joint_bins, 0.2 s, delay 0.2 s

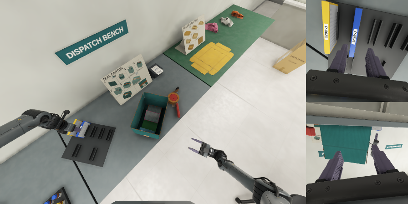R joints 1 45 -66 49 24 76 27, 279 -305 40, 41 91 -7, -89 38 -25, 64. L joints 82 74 -122 83 -50 2 -91, 370 567 145, -1 0 -100, -19 -98 1, 41. Torso joints 673. Base. Head 0 64. Camera 222 0 915, 44 0 -90, 0 -100 0

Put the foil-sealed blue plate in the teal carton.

128 127 128 126 128 129 128 174 125 128 132 127 127 128 127 111 129 128 128 128 128 128
